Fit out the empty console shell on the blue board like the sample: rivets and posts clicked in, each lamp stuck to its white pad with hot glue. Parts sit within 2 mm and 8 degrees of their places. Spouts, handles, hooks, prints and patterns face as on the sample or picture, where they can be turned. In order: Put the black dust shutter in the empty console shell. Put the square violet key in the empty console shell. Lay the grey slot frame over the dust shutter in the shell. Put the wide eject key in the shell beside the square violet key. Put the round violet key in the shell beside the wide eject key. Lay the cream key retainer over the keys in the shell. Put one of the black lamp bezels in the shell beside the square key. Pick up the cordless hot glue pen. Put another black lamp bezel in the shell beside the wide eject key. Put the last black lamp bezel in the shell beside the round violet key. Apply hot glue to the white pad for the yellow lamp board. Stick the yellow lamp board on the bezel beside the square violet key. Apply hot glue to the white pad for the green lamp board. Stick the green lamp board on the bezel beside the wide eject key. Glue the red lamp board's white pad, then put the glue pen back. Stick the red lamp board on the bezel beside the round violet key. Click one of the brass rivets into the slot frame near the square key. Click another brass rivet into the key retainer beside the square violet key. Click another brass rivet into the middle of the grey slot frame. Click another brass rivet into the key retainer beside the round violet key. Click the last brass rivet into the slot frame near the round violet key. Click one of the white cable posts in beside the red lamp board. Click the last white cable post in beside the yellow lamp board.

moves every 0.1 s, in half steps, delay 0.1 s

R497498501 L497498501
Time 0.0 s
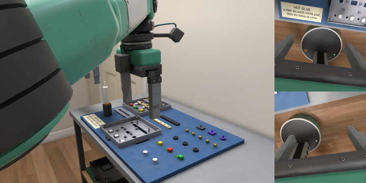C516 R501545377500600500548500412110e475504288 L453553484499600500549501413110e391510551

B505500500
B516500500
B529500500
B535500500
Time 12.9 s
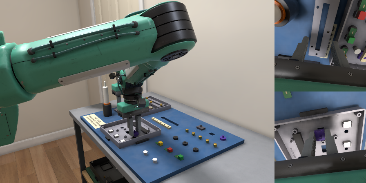C516 R493602457500600500414500449020e515504376 L482599516499600500585501552049e402530561

R497504498 L498510499
R498504496 L498510499
R499504497 L499510497
R499504497 L499510497e506500497
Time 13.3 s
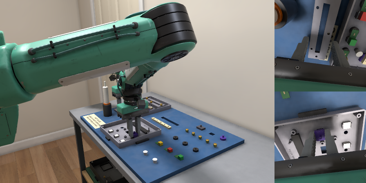C516 R492602457500600500414500449020e515505376 L482602516499600500585501552049e402532561

R498506499e498502511 L498510499
R498506499 L498508499
R498504499 L498510499
R499504497
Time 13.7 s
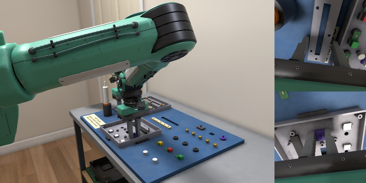C516 R492604457500600500414500448020e515504377 L482604516499600500585501552049e403532561

hold
hold
L498498499500502500460
L498498499500502500460
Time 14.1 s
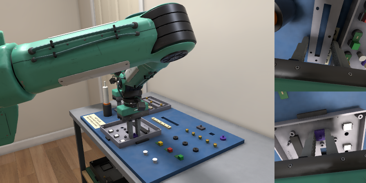C516 R492604457499600500414500448020e515505377 L482605516499600500586501552049e403532561

L499498497500500500460
L499498497501500498490
L498498499501500498490
L498500499500500500490
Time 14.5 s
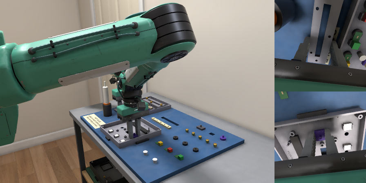C516 R492604457499600500414500448020e515505377 L482605516500600501586500551043e403532561

hold
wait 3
R498498499
hold
hold
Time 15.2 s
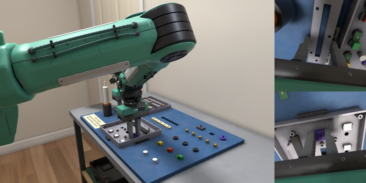C516 R492604457500600500414500449020e515505377 L482605516499600500586501551043e403532561

hold
R499498497500500500510
R499498497500500500505
hold
hold
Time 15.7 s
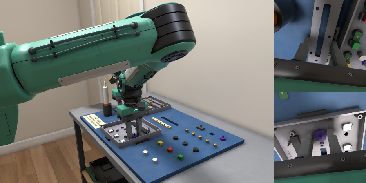C516 R492604457500600500414500449025e515504377 L482605516499600500586501551043e403532561

R500494500500500500510 L498494499
R501480498 L499478497
R508464498 L501462494500504500500
R528450495 L504458486500512500500
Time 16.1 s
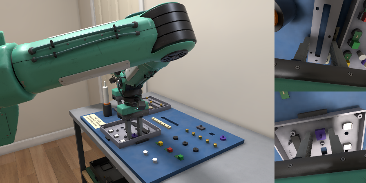C516 R493601457500600500414500449035e515503376 L482602516499600500586500551043e403530561

R553452496 L505464480500528500500
R579470495 L507474476502556501500
R595490495 L509484473500578500500e523488488
R602498499 L511488469500588500500
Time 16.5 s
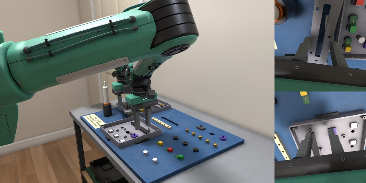C516 R506594457499600500414500449035e515502370 L483596512499600501597501523043e406528559

R602498503e503516502 L512492468500590500500
R601498509e502518513 L511496465500590500500
R599498516e502524524 L511498465500590500500
R597498524e501528538 L512498463500590500500
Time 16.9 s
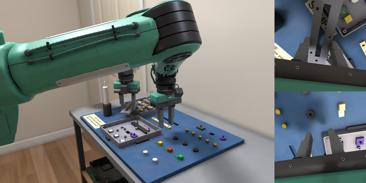C516 R528594458499600500414499449035e516506372 L486595505499600501591501458043e411527556

R596498530e499530550 L512498463500590500500
R593500535e495532562 L512498463498588499500
R586502538 L511498465498588499500
R573508537 L511498465501590498500
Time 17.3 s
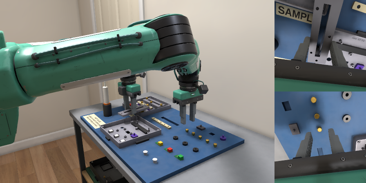C516 R549594465499600500414499449035e515512383 L489595497500600500546500411043e416527553

R555516532 L510498462501590498500e529500477
R531522518 L511498460500588500500e530498476
R512520507 L512498459500588500500e531498474
L512500459501588498500e532504472
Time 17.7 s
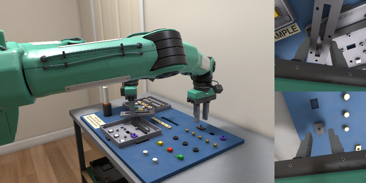C516 R559598470499600500414499449035e514518392 L492595489500600499482499402043e422526548

L513502461501588498500e528504475
L510506467500590500500e525504477
R497498501 L508508474500580500500
L504512481500556500500
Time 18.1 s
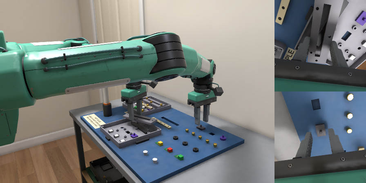C516 R560599470500600500414500449035e514518392 L495596482499600499426499433043e427527544

L502512489501530498500
L500506496501512498500
L498500499
hold
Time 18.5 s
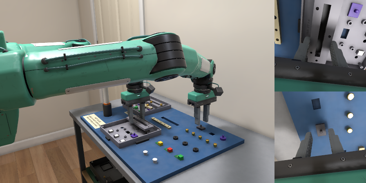C516 R560599471500600500414500449035e514518392 L495598480500600500414500449043e428528542

hold
L498498499
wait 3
R497500498
R497504498500502500500 L498500499
R497508498
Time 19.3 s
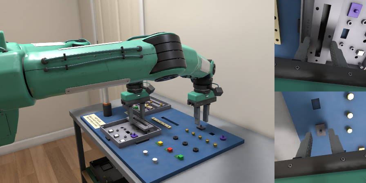C516 R559600470500600500414500449035e514519392 L495598480500600500414500449043e428528542

R496508500 L498502499
R496510500 L498502499
R497510498 L498502499
R497510498 L498502499
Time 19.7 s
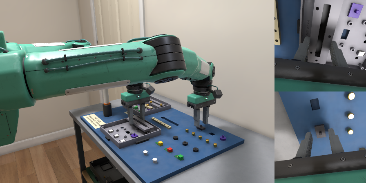C516 R559602470499600500414499449035e514520392 L495599480500600500414500449043e428528542

R498508499 L498502499
R498510499 L498502499
R498510499 L498502499
L497504501
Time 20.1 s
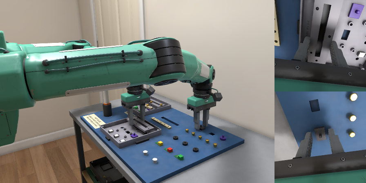C516 R559605470499600500414499449035e513522393 L495600480500600500414500449043e428529542

L497506501
R497498498 L498508499
L498508499
L498506499
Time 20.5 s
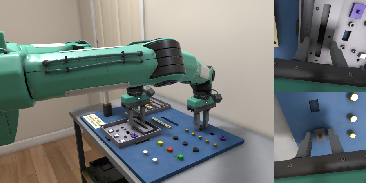C516 R559605470499600500414499449035e514522393 L495602480500600500414499449043e428530542

hold
hold
R497498501500500500465
hold
R498498499 L498500499500500500500
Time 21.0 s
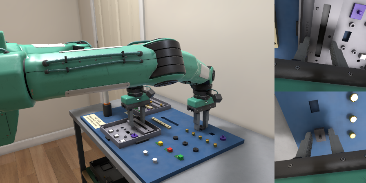C516 R559605470499600500414499449021e513522393 L495602480500600500414499449043e428530542

hold
hold
hold
L497500501500500500510
L497500501500500500505
